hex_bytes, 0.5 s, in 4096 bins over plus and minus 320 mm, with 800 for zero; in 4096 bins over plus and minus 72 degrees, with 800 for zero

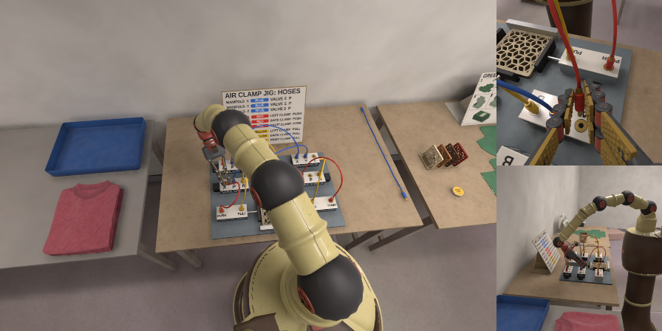R -101 988 500, 32 68 -66, -90 0 -44, 15. Base. Camera 1106, 0 86 51, 100 0 0

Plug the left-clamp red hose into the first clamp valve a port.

75180184F800800800FFF800800800
